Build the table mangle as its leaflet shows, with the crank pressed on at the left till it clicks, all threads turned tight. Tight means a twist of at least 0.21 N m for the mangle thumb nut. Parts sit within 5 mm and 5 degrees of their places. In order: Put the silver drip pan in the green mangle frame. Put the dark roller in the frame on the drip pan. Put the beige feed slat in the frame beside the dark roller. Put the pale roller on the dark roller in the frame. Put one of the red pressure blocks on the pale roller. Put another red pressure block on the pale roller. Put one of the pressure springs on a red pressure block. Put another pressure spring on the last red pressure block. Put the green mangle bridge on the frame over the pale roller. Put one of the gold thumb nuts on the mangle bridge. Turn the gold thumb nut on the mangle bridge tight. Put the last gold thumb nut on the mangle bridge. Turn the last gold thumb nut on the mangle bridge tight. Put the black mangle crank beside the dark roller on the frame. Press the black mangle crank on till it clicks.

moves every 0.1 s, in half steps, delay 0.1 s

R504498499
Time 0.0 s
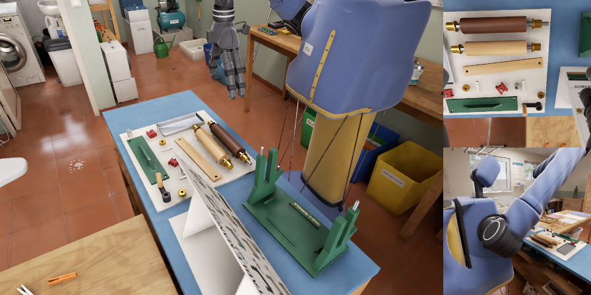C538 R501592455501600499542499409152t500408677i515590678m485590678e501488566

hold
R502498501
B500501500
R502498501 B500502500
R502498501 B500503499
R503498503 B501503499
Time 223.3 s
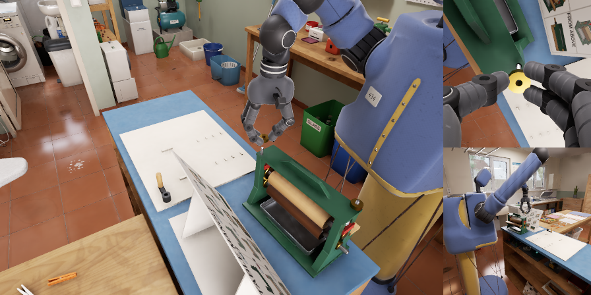C538 R529608402500600500400500491015t500480676i515516678m485518677e529485507

R502510500
R501510498
R503510497
R504510499
R504508499
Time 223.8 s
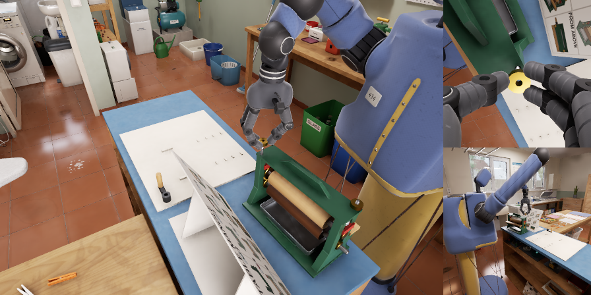C538 R529612402500600500400500491015t500480676i515516678m485518677e527487506

R502508500
R501510498
R503510497t500517493m500485494
R503510497
R504508499
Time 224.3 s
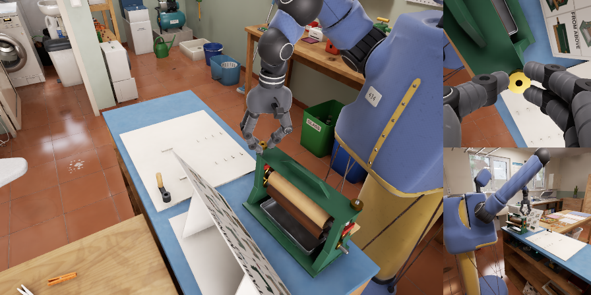C538 R529615403500600501400500491015t500480676i515516678m485518677e526489506

R504510499e496506501
R501510498e496506501
R501510498e494508499
R503508497e492508500
R503506497e492506502
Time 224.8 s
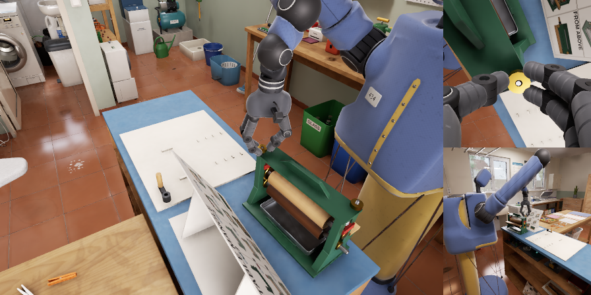C538 R529618403500600501400500491015t500480676i515516678m485518677e525490505

hold
R504498499
R503498497
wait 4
R503498497500502500500
R503498497500516500500
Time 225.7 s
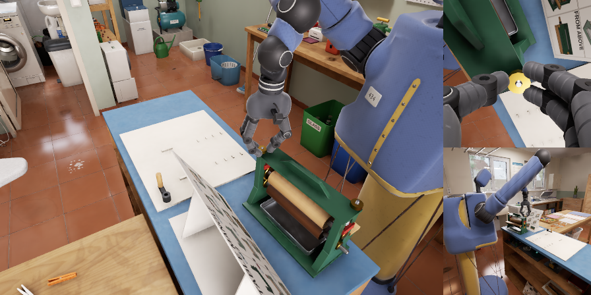C538 R529619403500600500400500491015t500480676i515516677m485518677e524490504

R501498496500534500500
R501498496498556500500
R503498495498576500500
R501498496500590500500e484518504
R501498496500598500500
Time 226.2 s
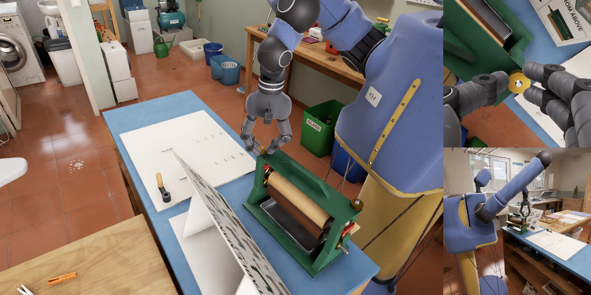C538 R529619403500600500402500521014t500480676i515515677m485518677e522493505

R503498495500600502500
R501498496499602502500e484520504
R501498496499602502500
R501498498498600500500
R501498498500600500500e485522506
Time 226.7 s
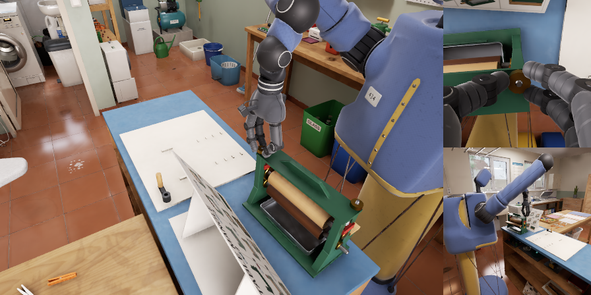C538 R529619402500600500463500593014t500480676i515516678m485519677e518497506

R501498498500602500500
R503498497499602502500e486518503
R503498497499602502500
R503498497498602500500
R503498497500602500500e487520505
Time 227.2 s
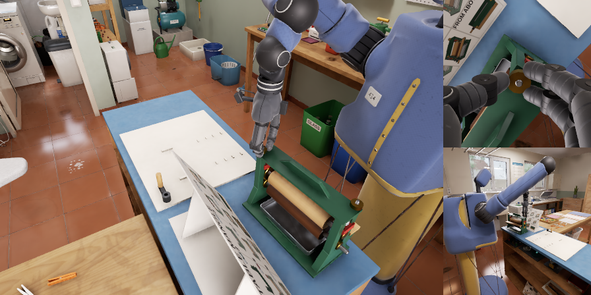C538 R528619403500600500551500586015t500480676i515516678m485518677e515502506

R503498497500602500500
R503498497500602502500
R503498497499602502500e489518505
R505498497499602502500
R505498497499600502500
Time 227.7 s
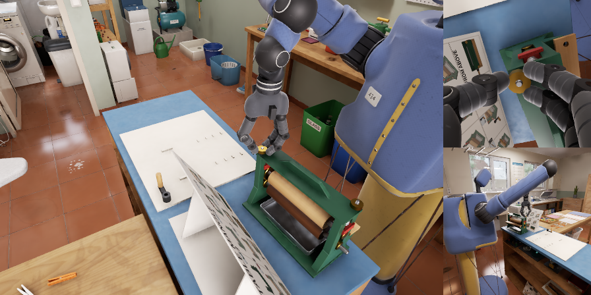C538 R528619403500600500599500512015t500480676i515516678m485518677e512506507

R503498495498602500500e488520503
R503498495498602500500
R503498495500600500500
R503498495500596502500e494510501
R503498495500594502500e515478501
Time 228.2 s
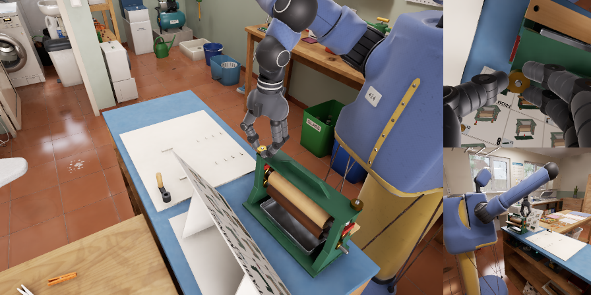C538 R529619404500600500570500429015t500479676i515515677m485518677e509511508

R505498495499598502500e513480503
R503496495499602502500
R503498495498602500500e491516506
R503498495498602500500
R503496495498598500500e505494503
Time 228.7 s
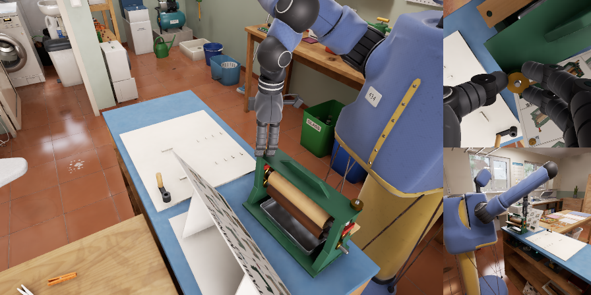C538 R529619403500600500490500401015t500478676i515514677m485517677e510509507

R503498495500590500500e533452498
R503498495500570502500e534448498
R503496497500536502500
R501498498498512500500
hold
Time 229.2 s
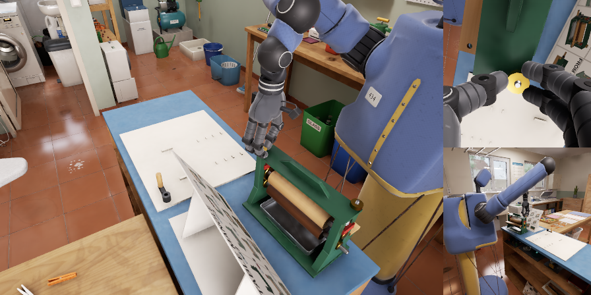C538 R529619403500600501430500428014t500479676i515514677m485517677e515502506

hold
R504498499
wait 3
R503498497t500512496i500493497m500491497
R503498497500498500500t500503499i500498499m500498499
R503498497500496500500t500499500i500501500m500501500
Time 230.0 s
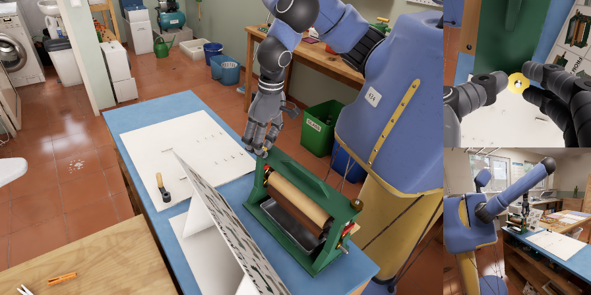C538 R529619403500600500429500429015t500479676i515515677m485517677e515502507

R503500497500492500500t500498500i500502500m500502500
R501500498502470500500t500497500i500503500m500503500
R502498500502444500500t500495500i500506500m500505500e506492499
R502498500500420500500t500495500i500509500m500506500
R502498500500406500500e511486504
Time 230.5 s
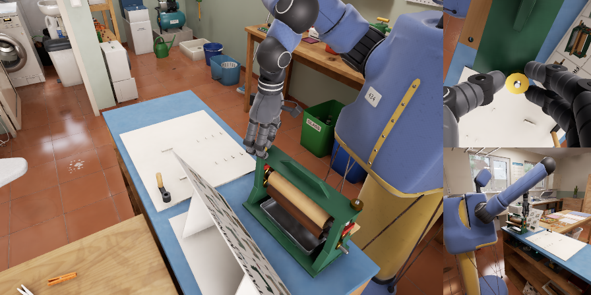C538 R529619403500600501447501415023t500474676i515519677m485521677e515501507

R502498500500402500500t500501500
R502498500502400500500t500501500e513484501
R502498500502400500500
R501496498500400500500e513484501
R500498498500400498500
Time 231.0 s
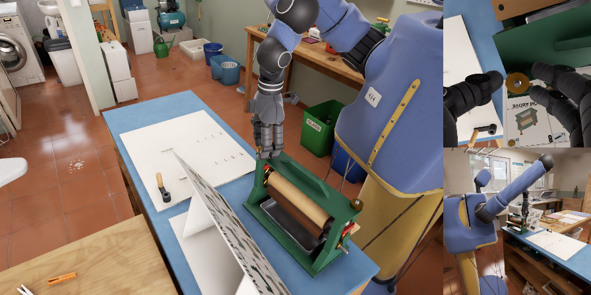C538 R529619403500600500532500405031t500472676i515526677m485526677e519497506

R502498500501400498500e512484499
R502498500502400500500
R501496498500400500500e514482497
R501498498500400500500
R501498498500400500500e514484497
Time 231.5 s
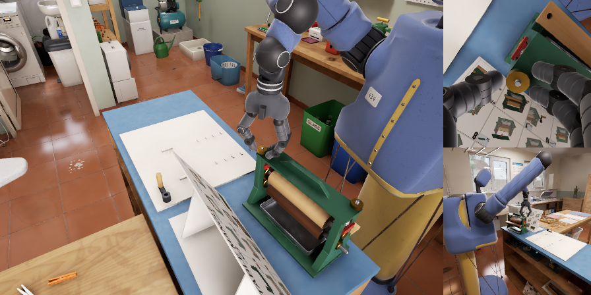C538 R528619403500600500595500468031t500472676i515526678m485526677e522492506

R503498497500400500500
R503496497500400500500e516484496
R503498497502400500500
R503498497502400500500e517484494
R503498495500400498500
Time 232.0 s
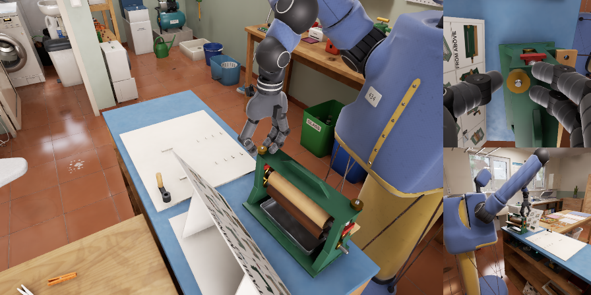C538 R528619403500600500583500556031t500472676i515526678m485526677e527488504

R503498497500400498500e516484496
R503498497500400500500
R506498499500400500500e519480491
R506498499501400498500
R504496499502400500500
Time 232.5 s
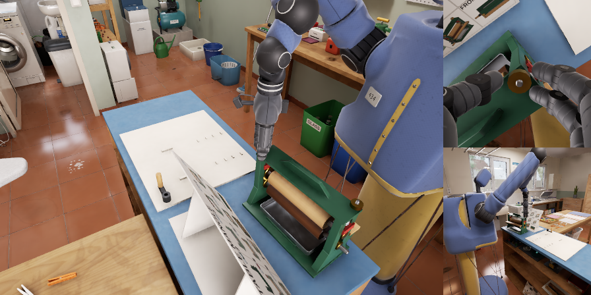C538 R529619402500600500506500600031t500472676i515526678m485526677e532483502

R504498499500400500500e518484496
R504498499500400498500
R504498499500400498500e519484495
R504498499500400500500
R506498499500398500500e521482493
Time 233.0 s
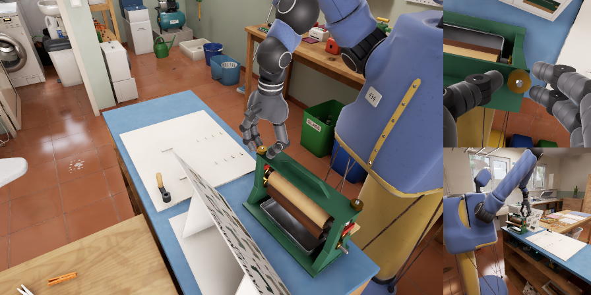C538 R529619403500600500425500566031t500472676i515526678m485526677e537478500

R504498501500400500500
R502498500501406498500e519484493
R502498500501424498500
R502496500500448500500
R504498499500474500500
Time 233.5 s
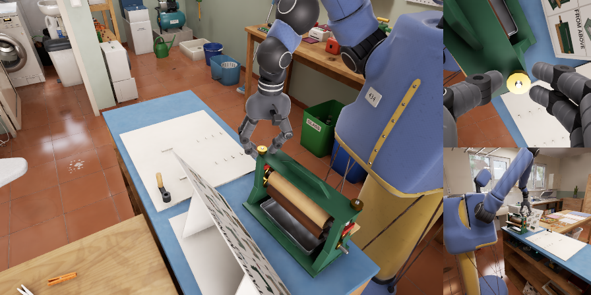C538 R529619403500600500401500487031t500472676i515526678m485526677e543473497

R504498499500492500500
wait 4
R504498499
hold
R504498499
hold
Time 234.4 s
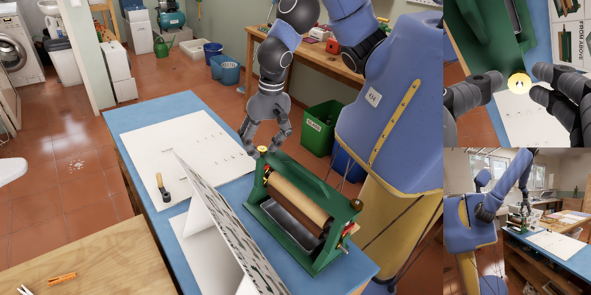C538 R529619403500600500403500476031t500472676i515526678m485526677e543473498

hold
Rt500501500
Rt500504500i500496500m500496500
hold
R504498499500502500500t500504501i500496501m500496501
R504498499500506500500t500504500i500496500m500496500
R501498498500514500500t500505500i500496500m500496500
R501498498500538502500t500506500i500495500m500500499
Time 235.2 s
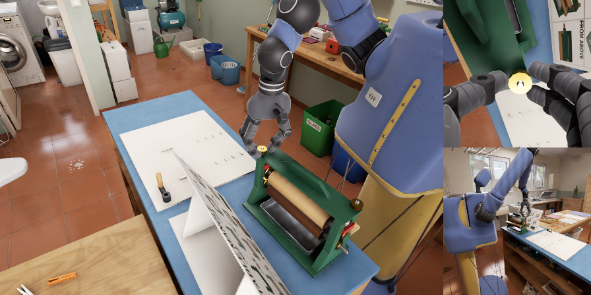C538 R530619403500600500402500478022t500477677i515522678m485522678e543473498

R503498497500562502500t500501500i500499500m500499500e484512504
R503498497500584502500t500507497i500496498m500494498
R501498498500594500500t500514494i500490496m500488496e478518509
R501498498498600500500t500519491i500486494m500484494
R501498498499600502500t500518492m500486495
